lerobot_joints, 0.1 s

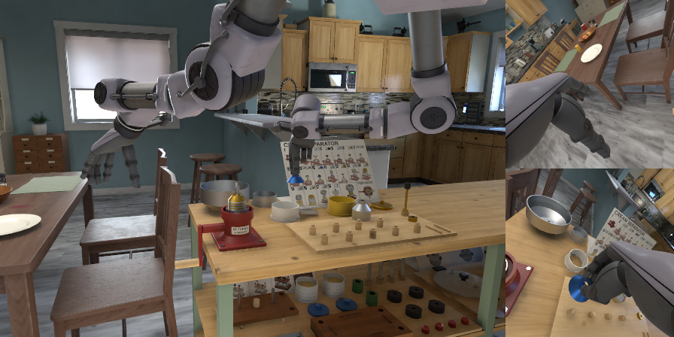R joints -17 23 105 -13 -75 74, 352 -476 1020, 0 0 -100, 46 -89 0, 13, tips 15 33 124, 22 60 126, 5 61 125, -12 43 56, -28 40 51. L joints 34 -19 55 157 54 -167, 641 -27 1046, 0 0 -100, -100 0 0, 96, tips 15 12 123, 26 -105 124, 5 -106 125, -16 -106 122, -40 -102 103. Torso joints 712. Base. Camera -34 564 1241, 45 -87 -19, -89 -46 0
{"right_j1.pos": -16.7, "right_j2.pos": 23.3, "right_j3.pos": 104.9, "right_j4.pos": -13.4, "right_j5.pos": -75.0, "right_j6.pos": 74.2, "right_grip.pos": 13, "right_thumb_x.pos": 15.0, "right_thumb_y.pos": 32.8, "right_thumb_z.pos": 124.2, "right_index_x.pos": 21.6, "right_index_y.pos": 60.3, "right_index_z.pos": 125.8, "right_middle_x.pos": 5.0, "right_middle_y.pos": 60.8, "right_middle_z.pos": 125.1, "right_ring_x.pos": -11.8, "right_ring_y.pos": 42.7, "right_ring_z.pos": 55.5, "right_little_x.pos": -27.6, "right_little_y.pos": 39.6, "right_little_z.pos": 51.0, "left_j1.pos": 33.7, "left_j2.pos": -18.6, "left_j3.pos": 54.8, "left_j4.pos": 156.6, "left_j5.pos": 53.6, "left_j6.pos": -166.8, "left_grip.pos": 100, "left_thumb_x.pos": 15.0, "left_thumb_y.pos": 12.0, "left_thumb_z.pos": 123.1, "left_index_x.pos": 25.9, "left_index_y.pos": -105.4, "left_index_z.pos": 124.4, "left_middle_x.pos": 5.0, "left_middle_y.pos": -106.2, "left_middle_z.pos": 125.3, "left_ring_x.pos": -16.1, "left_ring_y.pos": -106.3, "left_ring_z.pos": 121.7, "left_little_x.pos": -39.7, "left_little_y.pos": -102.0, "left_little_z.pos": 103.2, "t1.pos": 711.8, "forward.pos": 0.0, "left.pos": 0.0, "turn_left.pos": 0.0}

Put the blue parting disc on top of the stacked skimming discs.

{"right_j1.pos": -8.7, "right_j2.pos": 15.4, "right_j3.pos": 102.7, "right_j4.pos": -17.7, "right_j5.pos": -76.0, "right_j6.pos": 63.6, "right_grip.pos": 0, "right_thumb_x.pos": 16.2, "right_thumb_y.pos": 44.5, "right_thumb_z.pos": 120.5, "right_index_x.pos": 20.6, "right_index_y.pos": 54.0, "right_index_z.pos": 123.5, "right_middle_x.pos": 5.0, "right_middle_y.pos": 56.9, "right_middle_z.pos": 123.2, "right_ring_x.pos": -11.7, "right_ring_y.pos": 42.8, "right_ring_z.pos": 55.5, "right_little_x.pos": -27.4, "right_little_y.pos": 39.7, "right_little_z.pos": 50.9, "left_j1.pos": 33.7, "left_j2.pos": -18.6, "left_j3.pos": 54.8, "left_j4.pos": 156.7, "left_j5.pos": 53.6, "left_j6.pos": -166.8, "left_grip.pos": 100, "left_thumb_x.pos": 15.0, "left_thumb_y.pos": 12.0, "left_thumb_z.pos": 123.1, "left_index_x.pos": 25.9, "left_index_y.pos": -105.4, "left_index_z.pos": 124.4, "left_middle_x.pos": 5.0, "left_middle_y.pos": -106.2, "left_middle_z.pos": 125.3, "left_ring_x.pos": -16.1, "left_ring_y.pos": -106.3, "left_ring_z.pos": 121.7, "left_little_x.pos": -39.7, "left_little_y.pos": -102.0, "left_little_z.pos": 103.2, "t1.pos": 711.8, "forward.pos": 0.1, "left.pos": -0.1, "turn_left.pos": 0.0}
